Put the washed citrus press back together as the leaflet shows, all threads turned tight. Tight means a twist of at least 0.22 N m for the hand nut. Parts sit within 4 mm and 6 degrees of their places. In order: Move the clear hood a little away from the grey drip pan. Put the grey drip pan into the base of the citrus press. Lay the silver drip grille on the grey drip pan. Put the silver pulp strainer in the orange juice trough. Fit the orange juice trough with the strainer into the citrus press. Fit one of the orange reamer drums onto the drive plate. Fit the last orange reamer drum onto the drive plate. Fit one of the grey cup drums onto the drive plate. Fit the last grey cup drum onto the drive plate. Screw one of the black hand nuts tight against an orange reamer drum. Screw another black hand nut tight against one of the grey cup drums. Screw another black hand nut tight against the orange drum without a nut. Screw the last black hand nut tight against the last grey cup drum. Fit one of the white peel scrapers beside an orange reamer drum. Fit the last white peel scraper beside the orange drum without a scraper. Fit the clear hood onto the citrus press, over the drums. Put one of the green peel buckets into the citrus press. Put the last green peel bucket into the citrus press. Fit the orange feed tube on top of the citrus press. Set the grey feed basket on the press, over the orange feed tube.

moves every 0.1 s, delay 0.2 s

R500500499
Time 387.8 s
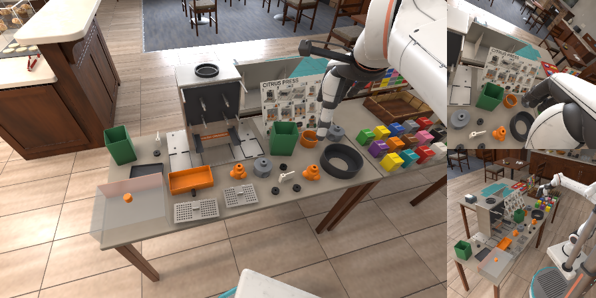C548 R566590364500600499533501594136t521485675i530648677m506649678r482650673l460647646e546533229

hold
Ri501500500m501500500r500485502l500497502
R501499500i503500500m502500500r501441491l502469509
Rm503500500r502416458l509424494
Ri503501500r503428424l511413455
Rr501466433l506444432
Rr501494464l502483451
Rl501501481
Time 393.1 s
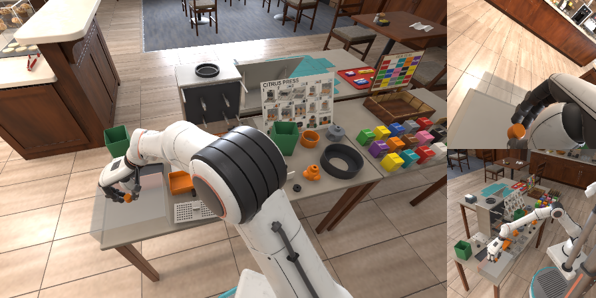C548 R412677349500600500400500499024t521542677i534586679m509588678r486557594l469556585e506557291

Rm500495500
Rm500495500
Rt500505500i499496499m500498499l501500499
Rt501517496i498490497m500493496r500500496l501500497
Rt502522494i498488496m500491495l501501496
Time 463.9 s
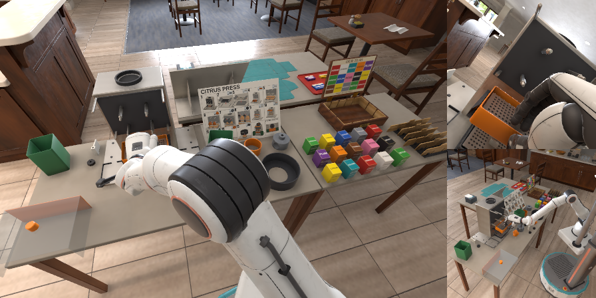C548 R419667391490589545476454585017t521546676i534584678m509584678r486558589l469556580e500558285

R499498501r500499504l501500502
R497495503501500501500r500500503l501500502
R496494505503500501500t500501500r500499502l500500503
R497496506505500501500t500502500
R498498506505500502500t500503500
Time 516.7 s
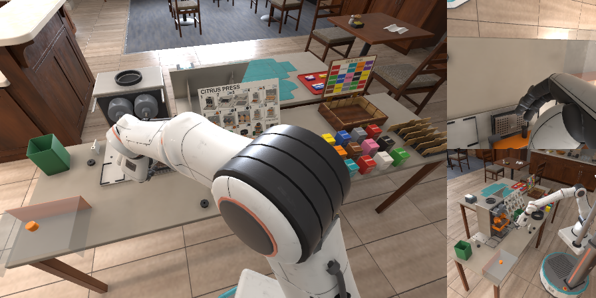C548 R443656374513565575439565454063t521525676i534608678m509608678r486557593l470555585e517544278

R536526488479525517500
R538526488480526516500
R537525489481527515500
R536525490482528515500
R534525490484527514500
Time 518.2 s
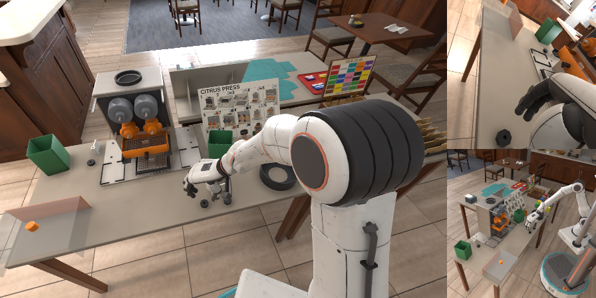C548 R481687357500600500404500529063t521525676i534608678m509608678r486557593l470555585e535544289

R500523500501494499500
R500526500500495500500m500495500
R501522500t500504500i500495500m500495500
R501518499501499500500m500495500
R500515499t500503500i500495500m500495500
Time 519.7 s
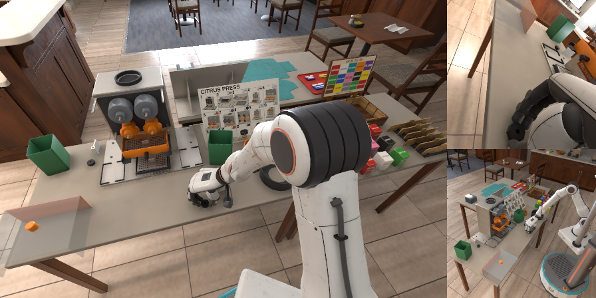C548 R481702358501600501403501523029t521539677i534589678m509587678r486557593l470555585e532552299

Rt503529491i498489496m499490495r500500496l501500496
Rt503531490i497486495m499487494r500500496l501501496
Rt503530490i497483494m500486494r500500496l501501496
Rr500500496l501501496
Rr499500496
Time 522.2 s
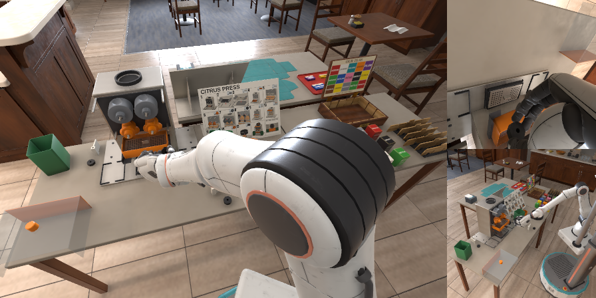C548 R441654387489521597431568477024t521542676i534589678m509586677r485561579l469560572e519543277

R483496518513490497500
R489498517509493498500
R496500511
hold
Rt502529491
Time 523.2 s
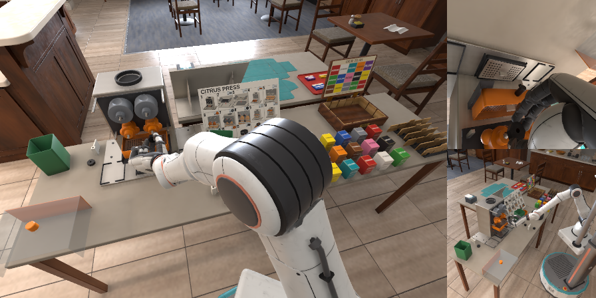C548 R431651397473500596438577483024t521542676i534589678m509586678r485561579l469560572e514549285

R498499507
R500499505
R500500505
hold
R501499500
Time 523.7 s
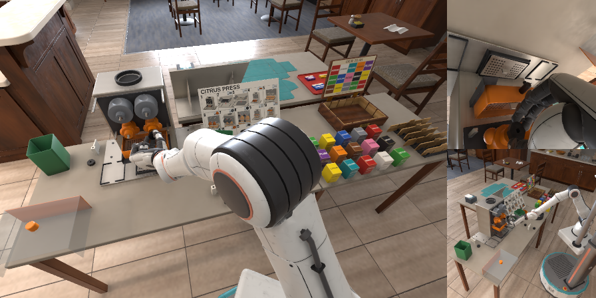C548 R430652401473500596438577483024t521542676i534589678m509586678r485561579l469560572e513551287

hold
hold
R500499502
R500499505500500501500
R500499504498500509500
R501499501496500517500
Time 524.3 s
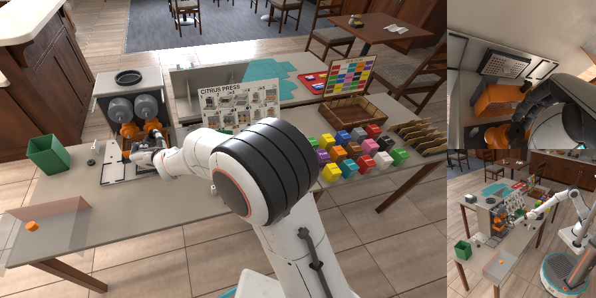C548 R429651403473500596438576483024t520542676i534589678m509586678r485561579l469560572e513551288

R501499501495500521500
R501499500494500522500
R501499500494499525500
R501499500492499532500t506529490i497483494
R501499500491500538500
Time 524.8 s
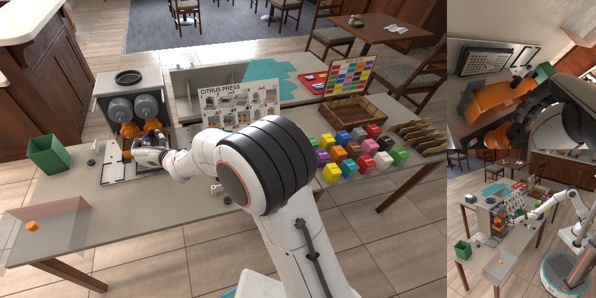C548 R429651403473500596414545476024t519542676i534589678m509586678r485561579l469560572e514554293

R502499500490500542500
R502499500490499543500
R502500500490500543500
R501500500491501543500
R501500500491501544500
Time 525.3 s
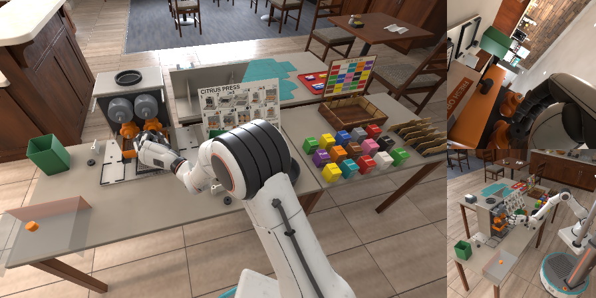C548 R430651403473502596409468475024t520542676i534589678m509586678r485561579l469560572e509567304

R501500500491501544500
R501500500491501543500
R501500500491502541500
R501500500490502542500
R501500500489502545500
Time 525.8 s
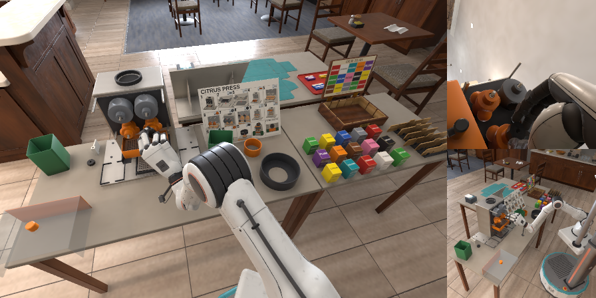C548 R430651403472501596461408490024t521542676i534589678m509586677r485561579l469560572e497587309

R500500500488502547500
R500500500487502550500
R500500499486502553500
R501500499485502554500
R501500500485501554500
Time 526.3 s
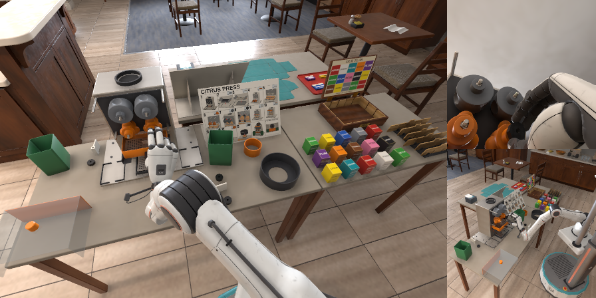C548 R430651403472500596549414514024t521542676i534589678m509586677r485561579l469560572e483598300

R500499500484501554500
R500499499484501554500
R500499499484500553500
R500499500484499552500
R501498500483499552500
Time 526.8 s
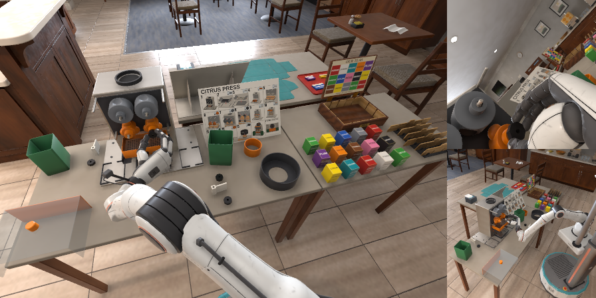C548 R430652403473498596596503527024t521541676i534588678m509585677r485561579l469560572e480588291

R501498500483499552500
R501498500484498551500
R501498500485498550500
R501498500485498549500
R501498500487498541500t505530490i497483494m500489495
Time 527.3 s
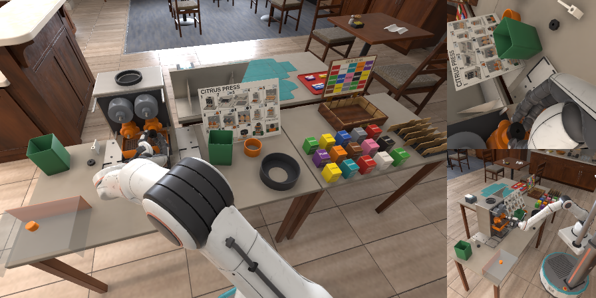C548 R430652403474498597546588514024t520541676i534588678m509585677r485561579l469560572e493564286

R502498500492498522500
R502498500497498506500
hold
hold
hold
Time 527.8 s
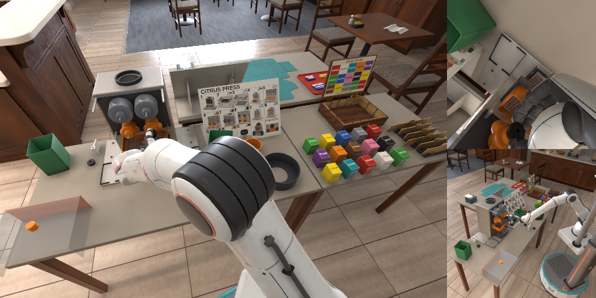C548 R429652403474500596509600502024t521542676i534589678m509586677r485561579l469560572e502556285

hold
R502499501
R502498501
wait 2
R502498501501500500500t503520494i498488496m500492497
R502498501501500499500t501505499i500497499m500498499
Rt500499500i500501500m500501500
R502498501501500498500t500499500i500501500m500501500
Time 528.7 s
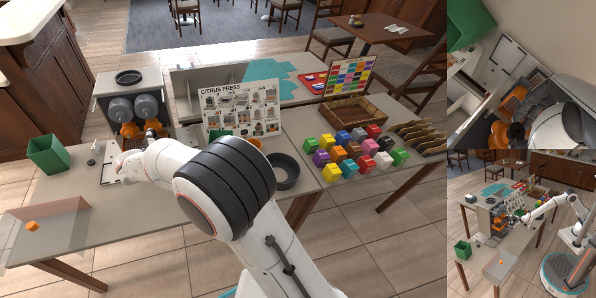C548 R430652403473500596509600502025t521541676i534589678m509586677r485561579l469560572e502556285

R502499501502500495500t500498500i499502500m500502500
R502499501504500488500t500498500i500502500m500502500
R501498501508500473500t501495500i500506500m500508500r500499502l500499502
R500499501512501458500i500505500m500509500r500500505l501497507
R500500500514501450500t501498500m500508500r500498505l501498505
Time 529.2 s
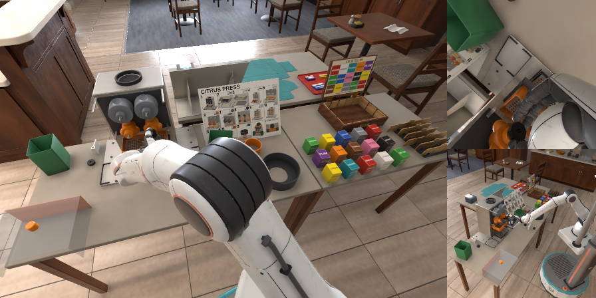C548 R430652404472500596524597507032t520538676i534592678m509591678r485561580l469560572e498560286

R500501498515501447500t500501500m500502500r500497509l501498507
R500499498516502448500l501499506
R500499498517502448500m500498500r500501505
R500500499517501448500r500500503
R501500499517501448500r500500503l501499502
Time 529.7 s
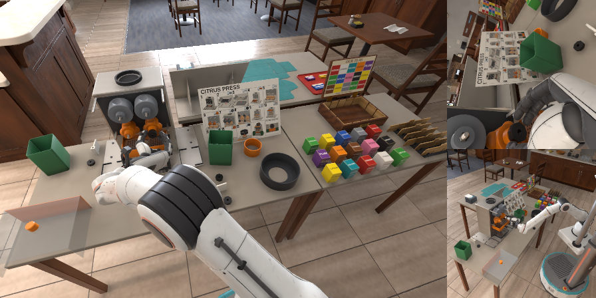C548 R430651404472502596591532525040t521536676i533597678m509598678r486557590l469556582e482581289

R501500499517500448500r500499502
R500500499517500448500
R500500499517500449500r500499501
R501500499517500448500
R501500500516499448500
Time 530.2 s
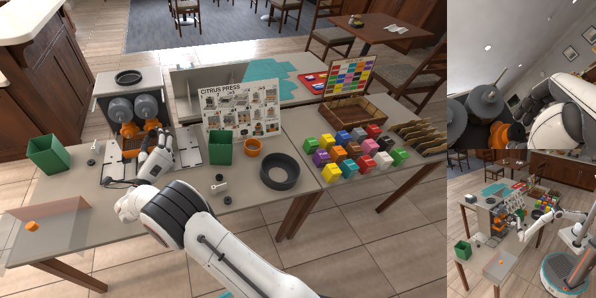C548 R430651404474502596573435521039t521536676i533597678m509597678r486558593l470555585e481597297

R500500500516499448500
R500499499515499451500
R501499498513498455500
R501500498512498457500
R502500499511498457500
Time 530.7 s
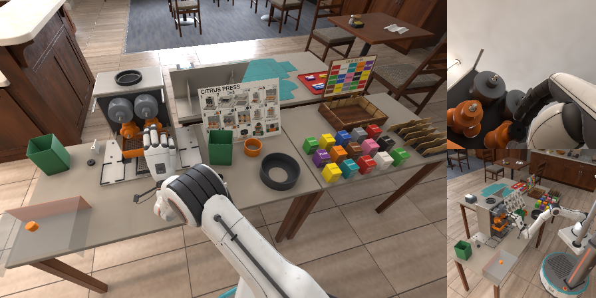C548 R430651404475500597486401497039t521536676i533597678m509597678r486557594l470555585e492592308

R501499499511498457500
R501498498510498457500
R501499497509499458500
R501499497510499457500
R501500498509498457500
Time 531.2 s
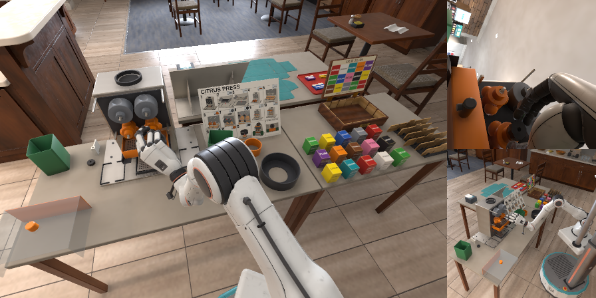C548 R430651404475498597420444478039t521536676i533597678m509597678r486557594l470555585e506574307

R501499498508499457500
R502498498509499458500
R501499497509499457500
R501499498507500462500
R500498498505500471500
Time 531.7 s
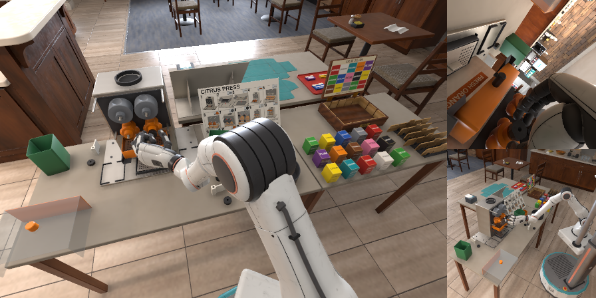C548 R430651404474497596406524475039t521536676i533597678m509597678r486557594l470555585e513557296

R501498498504501476500
R500498499504501478500
R500498499504501479500
R500499498502501486500
R500499498500500494500
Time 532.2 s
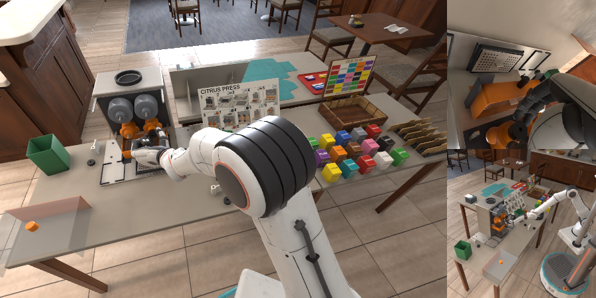C548 R430651404473499596432571482039t521536676i533597678m509597678r486557594l470555585e513552289

hold
hold
R501499499500501501500
hold
Rt500503500i500496500m500496500
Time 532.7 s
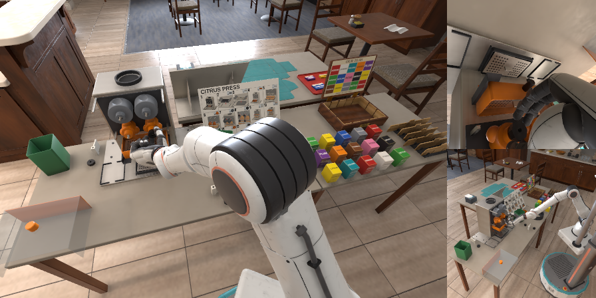C548 R430651404473500596439577483039t521536676i533597678m509597678r486557594l470555585e512552288

Rt500504500i500495500m500495500
Ri500495500m500495500
Rt500503500i500495500m500495500
Rt500503500i500495500m500495500
Rt500503500i500500499m500499500
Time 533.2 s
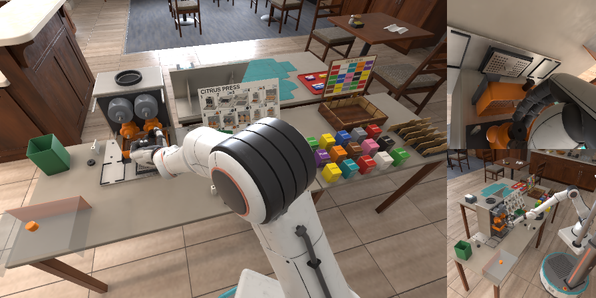C548 R430651404473500596438577483030t521540676i534591678m509591678r486557594l470555585e512552288

Rt501507498i499496498m500497498r500500499l500501499
Rt502518495i498491497m500492496r500500496l500501497
Rt502524493i498486497m499488495l501500496
Rt502519494i499489497m499490496r500500496l501501496
R501499499499500503500i499489497r500500496l501501496
R501499499497500511500t502519495r500500496l501501496
R501499499496500518500t502520495i498489497r500501496
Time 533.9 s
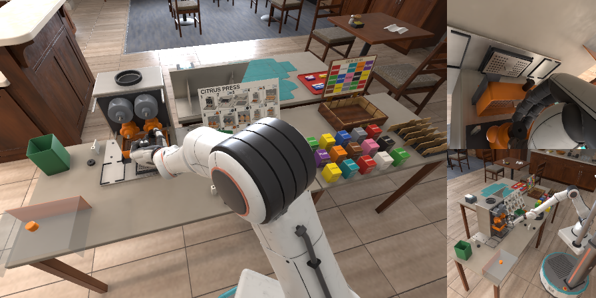C548 R430651404473500596438577483026t521543676i534590678m508589677r486557589l470556580e513552289

R501499499495499522500t503522493i498487496m500490496r500501496l500501497
R501499499494499523500t503526492i497486496m500488496r500501496l500501497
R501499499494499525500t503528490i497484495m500487495r500501496l500501497
R501499499492500532500l500501497
R501499500490500539500r499502498
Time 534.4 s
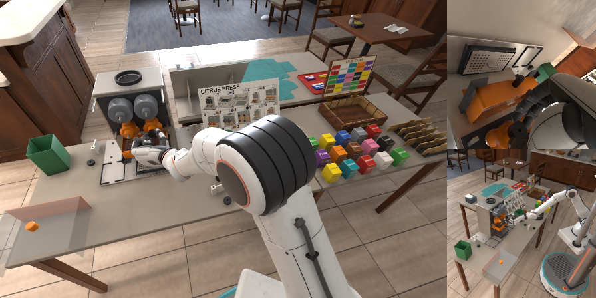C548 R430651404473501596415547476025t521543676i534590678m508589677r486557583l470558575e514554293

R501499499490499543500r499502498l500501498
R501499499491499543500
R501499499491500543500r500502499
R501499499491501543500
R501499499491501543500
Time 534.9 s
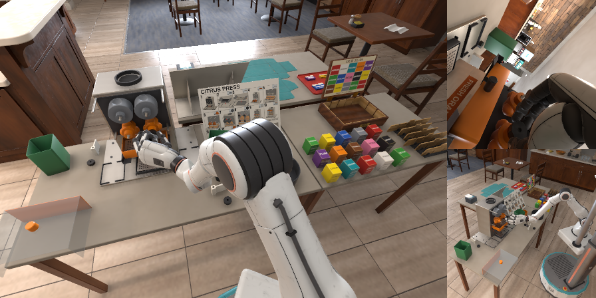C548 R430651404473502596408472474025t521543676i534590678m508589677r486560580l469559572e509569306

R501499499491501544500
R501499499491502544500
R501499499490502544500
R501498499490502544500
R501498499489502545500
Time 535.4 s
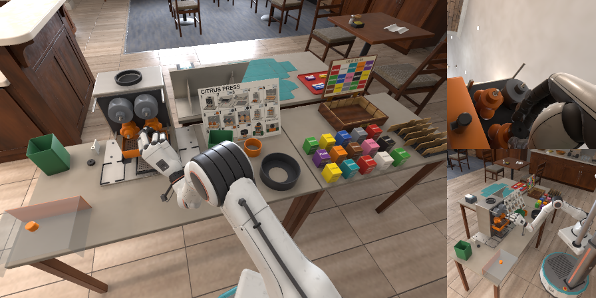C548 R430652404472502596458410489025t521543676i534590678m508589677r486561580l469559572e496588309

R501499499488502548500
R502499499487502552500
R502499499486502554500
R502499499484502554500
R502499499484502553500
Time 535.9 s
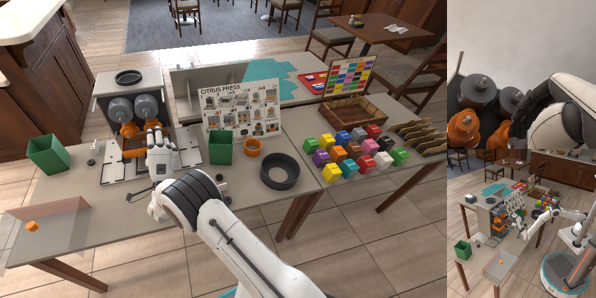C548 R430651404471500596546412513025t522542676i534589678m508588677r486561580l469559572e482599300

R502499499484501553500
R502499499484501553500m500490496
R502499499483500553500
R502499499483499553500
R502499499483499553500
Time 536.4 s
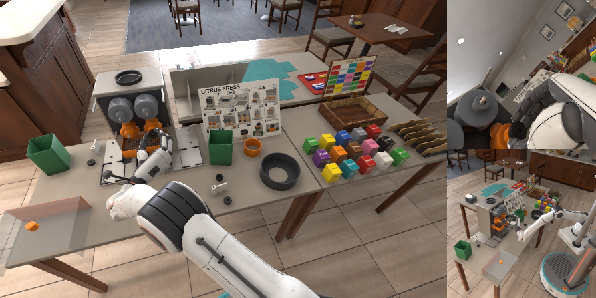C548 R430651404473498596596498527025t521542676i534589678m509587677r486561580l469559572e480587290

R502499499483499552500
R502498499484499551500
R502498499485498550500
R502498500485497548500
R502498499488497537500
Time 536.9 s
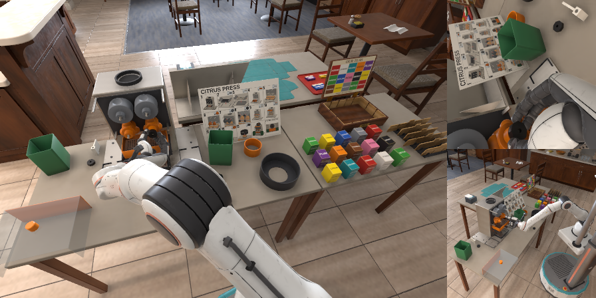C548 R429651404475498597550585515025t521542676i534589678m509588677r486561580l469559572e494564286

R502498499494498517500
hold
hold
hold
Rt505529490
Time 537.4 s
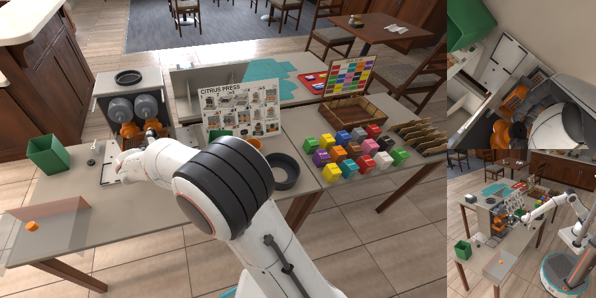C548 R430651404474500597509600503025t520543676i534589678m509588677r486561580l469559572e502557286

R501499498
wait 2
Rt502515496i499492498m500494498
R501499498500500499500t499500500i500499500m500499500
Rt500499500i500501500m500501500
R501499498501500498500t500499500i500502500m500502500
R501499498502500495500t500499500i500502500m500502500
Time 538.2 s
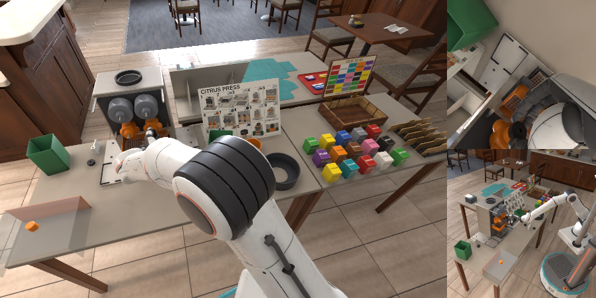C548 R430651404473500596510599502027t520541676i534590678m509589678r486561580l469559572e502557285

R501499499504500488500t500498500i500502500m500503500
R500499500508500473500t500495500i499505500m500506500r500499502l501498505
R500500500512500458500t501496500m500507500r500497509l500498505
R500500499514501450500t501498500r500499507l501498509
R500500498515502448500m500501500r500499504l501499506
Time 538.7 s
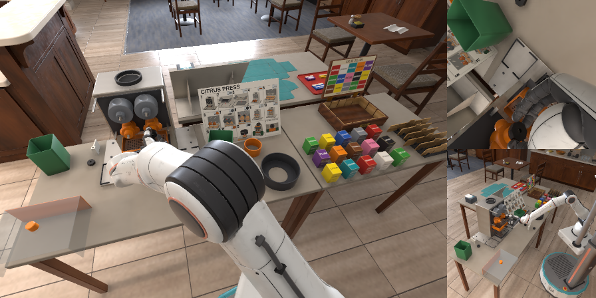C548 R429651404472500596539591511037t520537676i534594678m509595678r486560581l469558574e494563286

R500499499516502448500r500500503l500500504
R501499499517501448500l500500502
R501499499517501448500r500500503l500500502
R501500499517501449500r500500503
R500500500517501448500l501499502
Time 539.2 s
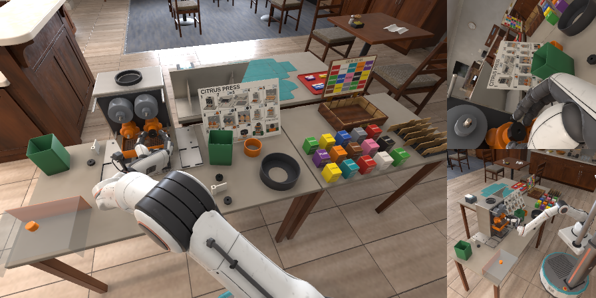C548 R430652404472502596595512527040t521536676i533596678m509597678r486558589l469557582e481586290

R500499500517500448500r500499502
R501499499517500448500r500499502
R501499499517500448500
R501500500516499448500
R501500500515499449500
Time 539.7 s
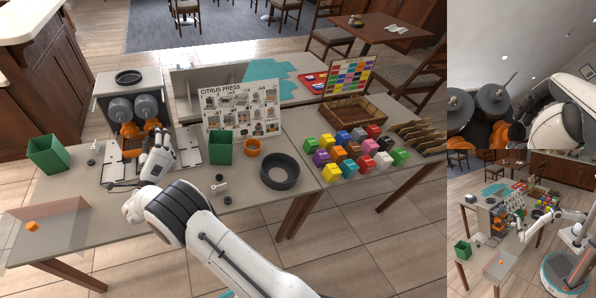C548 R430651404474502597558420517040t521536676i533596678m509597678r486557593l470555584e482598299

R501499500515499452500
R501498499514498455500
R502499499512498456500
R502499499511499458500
R501499499511499458500
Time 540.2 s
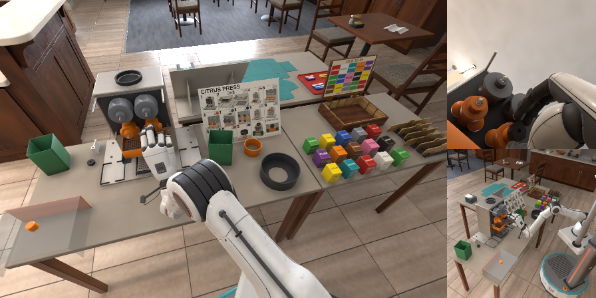C548 R430651404475500597470405492040t521536676i533597678m509597678r486557593l470555584e495589309

R501499499511498457500
R502498498510498457500
R502498498509499457500
R501499498509499457500
R501499498509499457500
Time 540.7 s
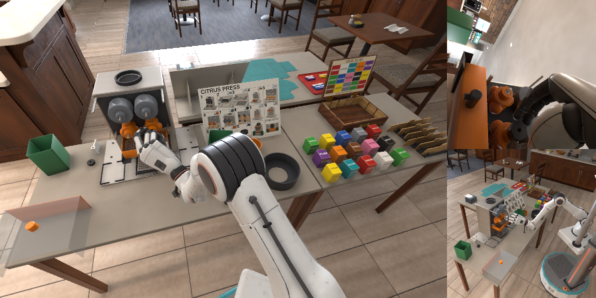C548 R429651404475498597412458476040t521536676i533597678m509597678r486557593l470555584e508570306

R502498499508499457500
R501498498508500457500
R501497498508500462500
R501498498505500471500
R501498499504500477500
